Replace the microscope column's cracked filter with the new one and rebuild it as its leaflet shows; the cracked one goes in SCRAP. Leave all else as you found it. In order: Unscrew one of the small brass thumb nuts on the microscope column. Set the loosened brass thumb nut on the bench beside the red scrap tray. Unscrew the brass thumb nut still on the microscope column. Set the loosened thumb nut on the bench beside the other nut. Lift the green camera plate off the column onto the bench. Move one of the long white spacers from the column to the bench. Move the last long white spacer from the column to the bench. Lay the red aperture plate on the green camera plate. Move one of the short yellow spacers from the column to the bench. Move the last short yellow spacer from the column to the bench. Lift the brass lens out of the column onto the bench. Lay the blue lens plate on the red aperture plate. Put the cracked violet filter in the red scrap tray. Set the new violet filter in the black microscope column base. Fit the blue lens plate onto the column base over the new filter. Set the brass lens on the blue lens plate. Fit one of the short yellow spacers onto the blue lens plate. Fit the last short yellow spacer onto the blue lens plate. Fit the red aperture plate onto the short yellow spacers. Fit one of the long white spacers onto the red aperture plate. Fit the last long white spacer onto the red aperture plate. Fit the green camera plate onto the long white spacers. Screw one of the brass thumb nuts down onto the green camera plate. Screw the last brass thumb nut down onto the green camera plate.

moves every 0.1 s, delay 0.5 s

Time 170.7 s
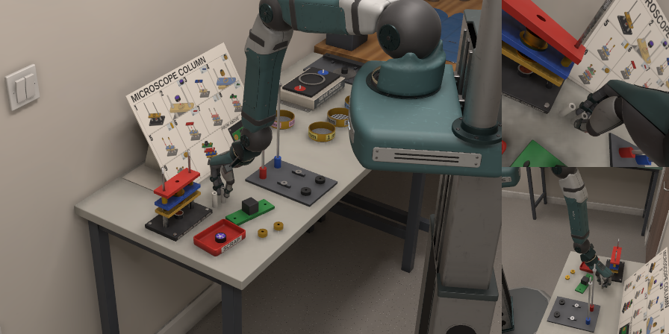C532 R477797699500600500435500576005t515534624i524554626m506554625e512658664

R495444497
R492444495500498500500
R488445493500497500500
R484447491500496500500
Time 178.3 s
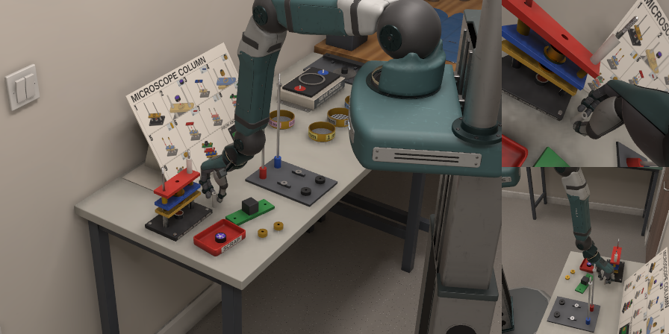C532 R472796693500600500431500572016t515531624i524562625m506561625e508658661

Rt500499500i499500500m500495500
Rt501504499i499498499m500499499
Rt501508497i499497498m500498498
Rm500499498
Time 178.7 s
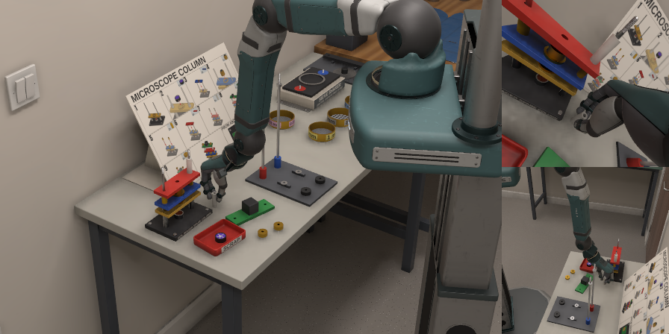C532 R472796693500600500431500572008t515533624i524557626m506555625e508658661

R500494500t500508498i500496499m500498499
R500483500i499496499m500497499
R499468500
R498454499m499496498
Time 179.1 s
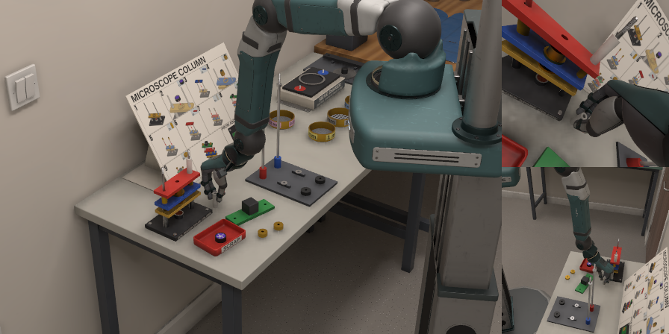C532 R472796693500600500431500572006t515534624i524556625m506554625e508658661

R497446497t501508498i499495499
R496443496500499500500i499495498m499495497
R493443493500498500500t501510497i499494498
R490444491500497499500m500496498
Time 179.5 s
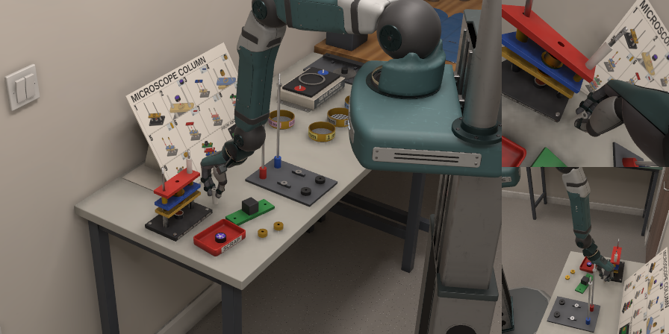C532 R472790693500600500431500572005t515535624i524556625m507554625e508651661

R486446487500496499500
R482448484500495500500
R477453479500494500500
R472460474500492500500
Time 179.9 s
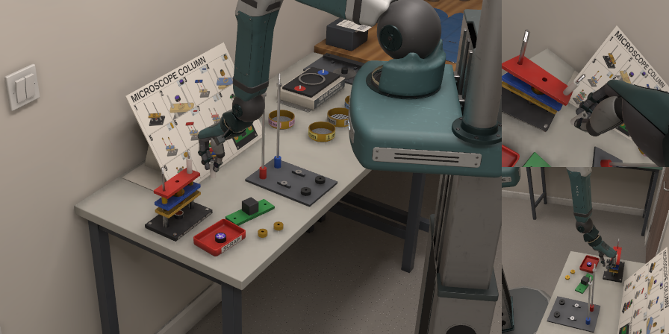C532 R470767692499600501430499571005t515535624i524555625m506553625e507629659

R465469468500490500500
R460480464500489500500
R462495465500490501500
R469511471500492501500
